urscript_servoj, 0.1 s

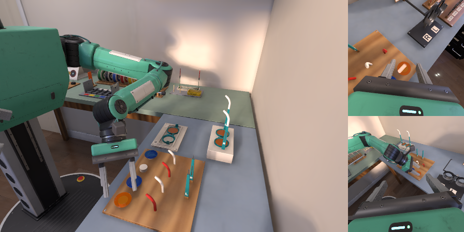R joints 30 49 3 141 -90 83 6, 434 -204 266, 44 73 -53, 84 -55 -5, 110. L joints 78 22 -88 107 -130 60 46, 587 -88 64, 44 -47 -76, -73 -69 0, 58. Torso joints 547. Base. Camera 839 -321 456, -37 80 -48, 90 43 2
servoj([0.5149, 0.8591, 0.0537, 2.4628, -1.5627, 1.4401, 0.1070]) # right
rq_move(0) # right
servoj([1.3542, 0.3753, -1.5422, 1.8659, -2.2624, 1.0497, 0.8047]) # left
rq_move(121) # left
set_torso([0.547])
set_base([0.000, 0.000, 0.0000])

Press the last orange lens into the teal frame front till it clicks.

servoj([0.5141, 0.8588, 0.0541, 2.4625, -1.5627, 1.4399, 0.1064]) # right
servoj([1.3490, 0.3765, -1.5443, 1.8642, -2.2676, 1.0448, 0.8036]) # left
